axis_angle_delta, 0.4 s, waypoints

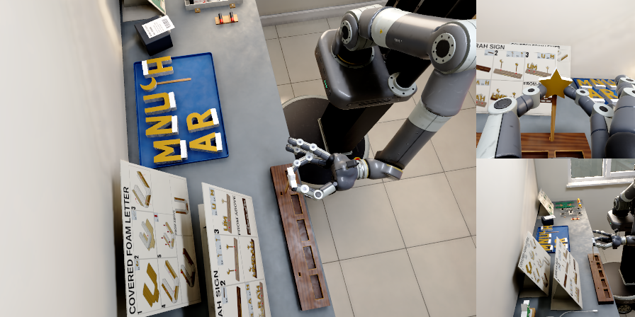R 341 412 205, 100 -2 -3, -2 -100 1, 30, tips 0 -28 176, 30 109 169, 0 25 178, -30 110 169. Base. Camera 562 662 1125, -6 -35 -94, -99 15 0

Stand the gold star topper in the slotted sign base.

position: 0.1 0.0 -0.6; rotation: 0.08 -1.00 0.01 3.4; gripper: 1.5; thumb: 0.0 0.3 -0.1; index: 0.0 0.0 0.0; middle: 0.0 -0.5 -0.1; ring: 0.0 0.0 0.0
base: 0.0 0.0 0.0
